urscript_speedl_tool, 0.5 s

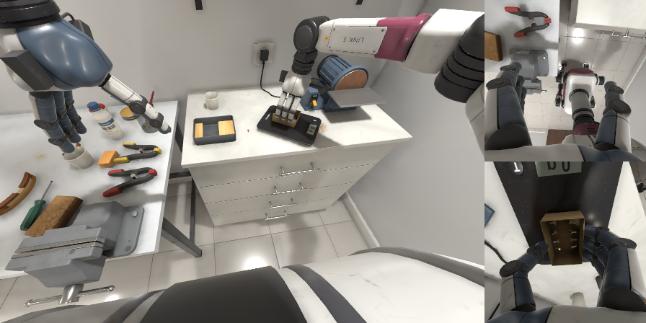R 170 363 517, -5 100 2, -47 0 -88, 55, tips 0 -37 145, 23 35 146, 0 35 146, -23 35 146. L -215 188 213, 0 100 0, 99 0 15, 126, tips 0 76 145, 23 -74 147, 0 -74 147, -23 -74 147. Camera 427, 0 79 61, 100 0 0

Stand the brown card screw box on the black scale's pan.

speedl(in_tool([-0.001, 0.000, 0.010, 0.00, 0.00, 0.00]), a=5) # right
rq_move(174) # right
set_thumb([0.000, 0.000, 0.000]) # right
set_index([0.000, 0.000, 0.000]) # right
set_middle([0.000, 0.000, 0.000]) # right
set_ring([0.000, 0.000, 0.000]) # right
speedl(in_tool([0.000, 0.000, 0.000, 0.00, 0.00, 0.00]), a=5) # left
rq_move(0) # left
set_thumb([0.000, 0.000, 0.000]) # left
set_index([0.000, 0.000, 0.000]) # left
set_middle([0.000, 0.000, 0.000]) # left
set_ring([0.000, 0.000, 0.000]) # left
